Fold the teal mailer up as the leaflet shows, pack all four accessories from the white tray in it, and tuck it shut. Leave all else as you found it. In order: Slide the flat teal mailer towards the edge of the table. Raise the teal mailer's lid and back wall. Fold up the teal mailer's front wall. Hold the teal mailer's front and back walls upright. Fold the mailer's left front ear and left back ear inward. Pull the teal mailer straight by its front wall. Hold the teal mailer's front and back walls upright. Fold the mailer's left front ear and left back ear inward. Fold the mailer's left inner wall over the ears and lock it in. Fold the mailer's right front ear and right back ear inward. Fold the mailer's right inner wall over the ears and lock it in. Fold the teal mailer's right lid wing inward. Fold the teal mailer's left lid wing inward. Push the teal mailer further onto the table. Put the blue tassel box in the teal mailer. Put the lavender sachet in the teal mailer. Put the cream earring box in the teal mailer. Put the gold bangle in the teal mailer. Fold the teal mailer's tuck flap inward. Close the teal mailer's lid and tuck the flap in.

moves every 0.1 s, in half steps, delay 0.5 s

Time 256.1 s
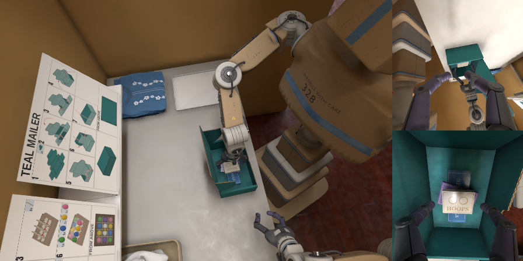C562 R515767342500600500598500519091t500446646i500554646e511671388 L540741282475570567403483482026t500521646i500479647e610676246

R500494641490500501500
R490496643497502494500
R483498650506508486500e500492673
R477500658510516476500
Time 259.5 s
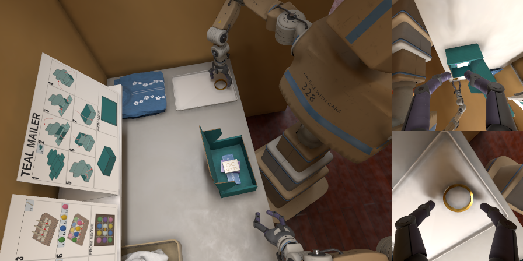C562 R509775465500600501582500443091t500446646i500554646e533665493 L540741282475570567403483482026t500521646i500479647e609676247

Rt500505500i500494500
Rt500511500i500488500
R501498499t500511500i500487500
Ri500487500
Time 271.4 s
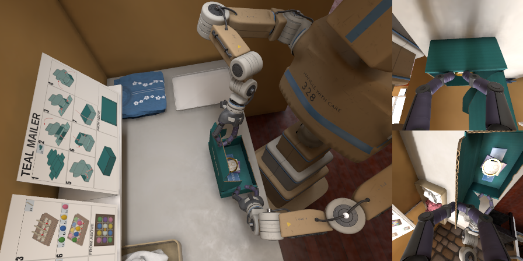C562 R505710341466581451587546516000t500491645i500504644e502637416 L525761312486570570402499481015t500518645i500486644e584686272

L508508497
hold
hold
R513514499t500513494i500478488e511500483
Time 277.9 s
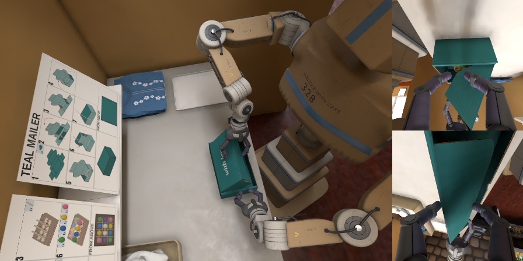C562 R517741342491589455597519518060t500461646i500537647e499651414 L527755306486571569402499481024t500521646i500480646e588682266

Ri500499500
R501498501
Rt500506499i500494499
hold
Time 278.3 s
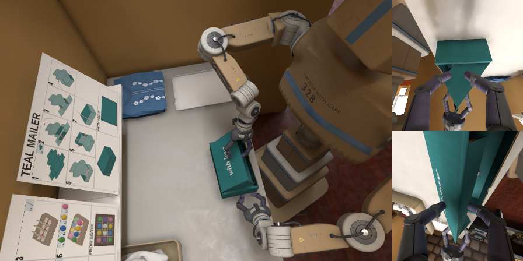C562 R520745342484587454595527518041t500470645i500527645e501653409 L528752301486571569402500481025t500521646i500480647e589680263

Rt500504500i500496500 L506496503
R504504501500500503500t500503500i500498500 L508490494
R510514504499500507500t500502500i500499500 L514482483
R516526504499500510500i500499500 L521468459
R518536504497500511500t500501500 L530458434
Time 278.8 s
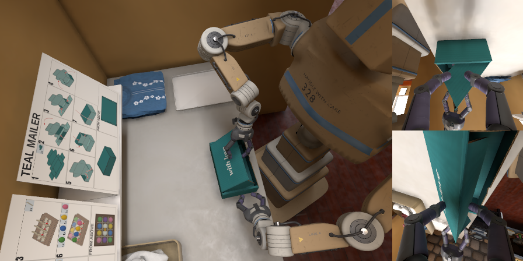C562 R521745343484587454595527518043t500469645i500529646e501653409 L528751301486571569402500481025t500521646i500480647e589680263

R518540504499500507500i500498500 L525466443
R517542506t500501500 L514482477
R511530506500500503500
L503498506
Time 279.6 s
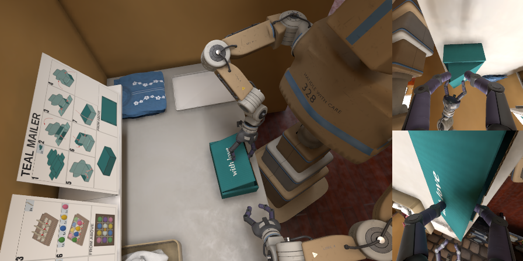C562 R525754343478585453592534518048t500469646i500534647e502662403 L533744288486571569402499481025t500522646i500480647e593674257

hold
L503498506
hold
hold
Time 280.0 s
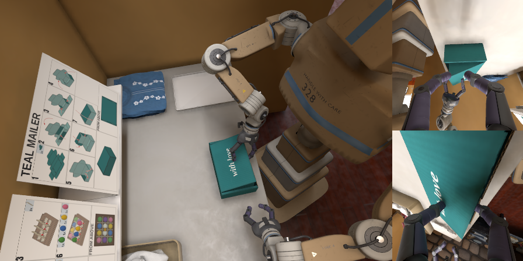C562 R525755344477585452592535518050t500468646i500534647e503664402 L533744289486571569402500481025t500522646i500480647e593674258

R503496500503502483500i500495499
R506492500506502469500t500501500i500498500
R506490500507500465500t500501500i500501500
R506492500506500463500t500499500i500502500
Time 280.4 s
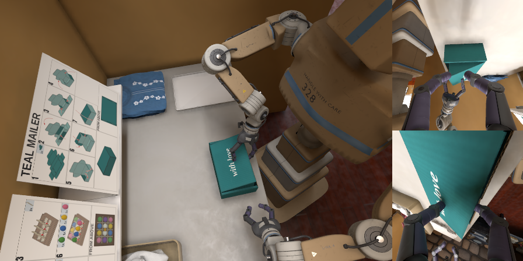C562 R526755344477585452592535518051t500467646i500535647e503664402 L533744289486571569402500481025t500522646i500480647e592674258

R506498500506500460500t500497500i500503500e491498537
R506504500507500462500
R506512500506500472500i500502500
R507518501501500482500
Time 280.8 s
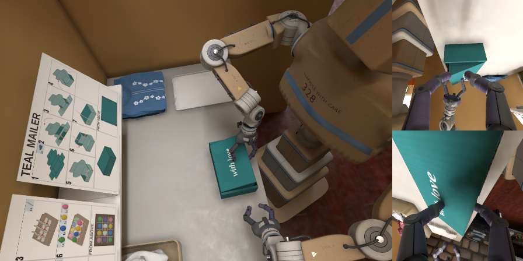C562 R526755344488589455596522517054t500465646i500536647e501662406 L533744289486571569402500481025t500522646i500480647e592674258

R506522503 L504496504
R506520503
R506518503
R504516501
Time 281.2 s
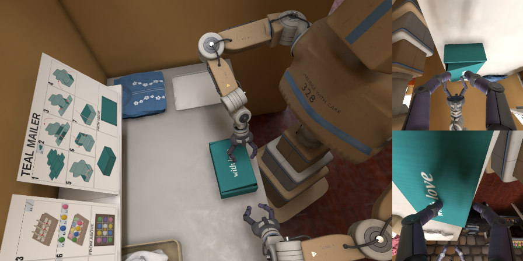C562 R528755343511591459598496518061t500462646i500539647e499662413 L533744289486571569402500481025t500522646i500480647e593674258

R503514503501500499500t500501500
Rt500501500
hold
hold
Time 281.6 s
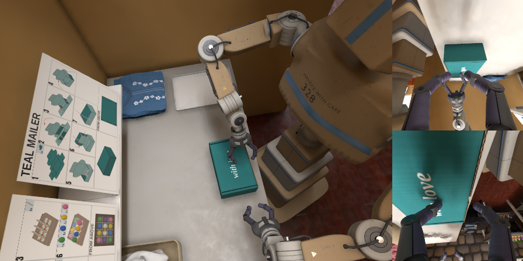C562 R529760344516590459598490518062t500461646i500539647e499666415 L533744289486571569402500481025t500522646i500480647e593674258

R507490504
R506468506
R494438506500500503500t500499501
R486420514497498511500
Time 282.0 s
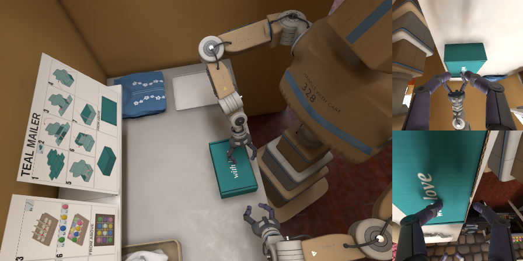C562 R528760343515590459598492517060t500463645i500539647e499666415 L533744289486571569402500481025t500522646i500480647e592674258

R469398525496500524500e500414528
R459394532496500533500t500499500i500499499
R472430523497500523500
R489474508499500510500
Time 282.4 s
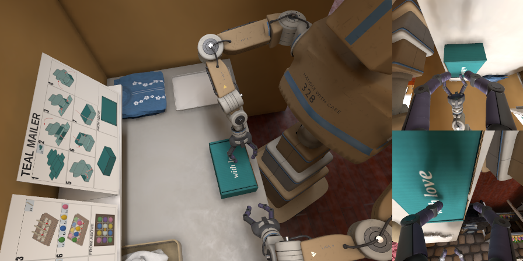C562 R529756344516590460598491517060t500463646i500539647e499665415 L533744289486571569402500481025t500522646i500480647e592674258

hold
hold
hold
hold
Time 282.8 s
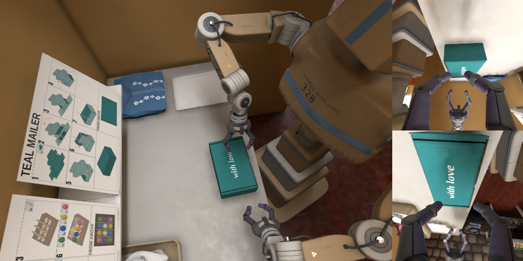C562 R522738348502590457598507518061t500461646i500539647e499648421 L533744289486571569402500481025t500522646i500480647e593674257

R503496503
hold
hold
hold
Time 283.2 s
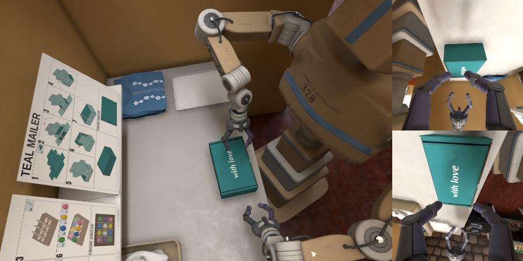C562 R520735349498590457598511518061t500461646i500538646e499646422 L533744289486571569402500481025t500522646i500480647e593674258

hold
hold
hold
hold
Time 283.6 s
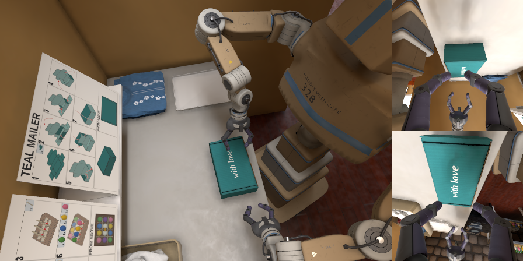C562 R520735349498590457598511518061t500461646i500538646e499646422 L533744289486571569402500481025t500522646i500480647e593674257

hold
hold
hold
hold
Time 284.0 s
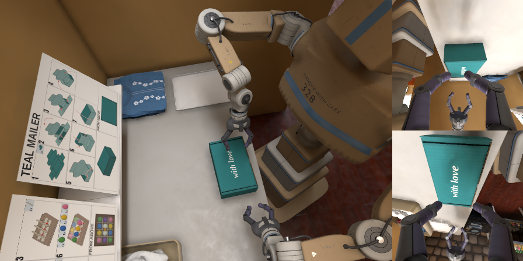C562 R520735349498590457598511518061t500461646i500538646e499646422 L533744289486571569402500481025t500522646i500480647e593674257

done
